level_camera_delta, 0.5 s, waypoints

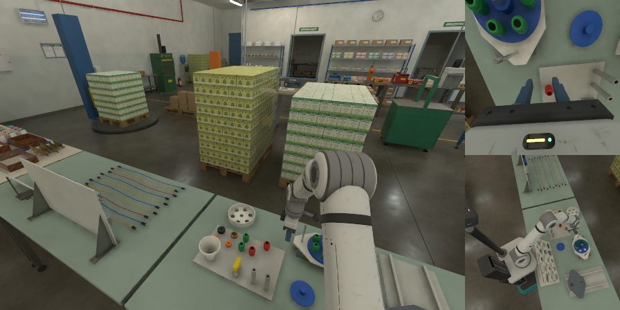R 243 700 578, 0 100 0, -44 0 -90, 40. Base. Camera 838, 0 48 88, 100 0 0

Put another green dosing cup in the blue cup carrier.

R328552567500500501500 B500500500
